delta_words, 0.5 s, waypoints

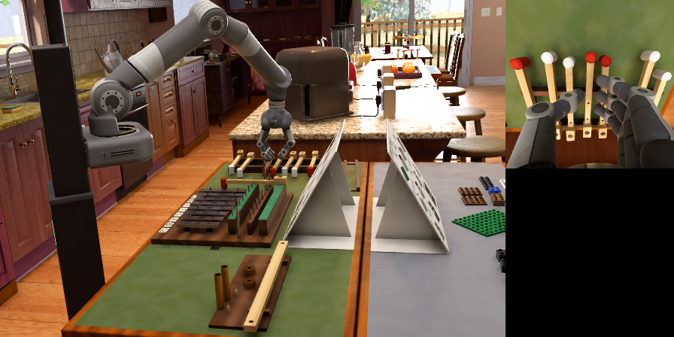R 55 546 2095, -6 100 1, -97 -6 22, 19, tips 0 -22 176, 30 20 178, 0 20 178, -30 20 178. Base. Camera 627, -2 27 96, 100 6 0

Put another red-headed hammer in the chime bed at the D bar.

R right 1 down 34 away 6 tipaway 0 open 1t500500501i500500500m500500501r500500500 B500500500
